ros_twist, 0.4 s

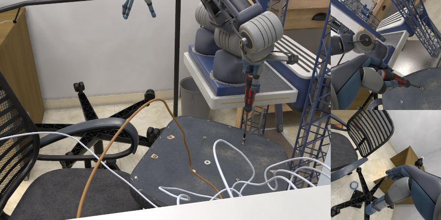R 521 7 951, 0 0 -100, 100 0 0, 81, tips 13 -10 103, 18 89 104, 3 90 105, -11 90 102. L 257 427 865, -1 -5 -100, 35 94 -5, 21, tips 14 -21 104, 19 -53 105, 5 -55 105, -8 -36 47. Camera 651 1224 1289, -16 -84 -51, -98 18 1

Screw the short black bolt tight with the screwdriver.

right_twist: {linear: {x: 0.000, y: 0.001, z: 0.000}, angular: {x: 0.00, y: 0.00, z: 0.00}}
right_gripper: {position: 0.081}
right_thumb: {thumb_x: 0.000, thumb_y: 0.000, thumb_z: 0.000}
right_index: {index_x: 0.000, index_y: 0.000, index_z: 0.000}
right_middle: {middle_x: 0.000, middle_y: 0.000, middle_z: 0.000}
right_ring: {ring_x: 0.000, ring_y: 0.000, ring_z: 0.000}
left_twist: {linear: {x: 0.000, y: -0.003, z: 0.005}, angular: {x: 0.00, y: 0.00, z: 0.59}}
left_gripper: {position: 0.005}
left_thumb: {thumb_x: 0.000, thumb_y: 0.000, thumb_z: 0.000}
left_index: {index_x: 0.000, index_y: 0.000, index_z: 0.000}
left_middle: {middle_x: 0.000, middle_y: 0.000, middle_z: 0.000}
left_ring: {ring_x: 0.000, ring_y: 0.000, ring_z: 0.000}
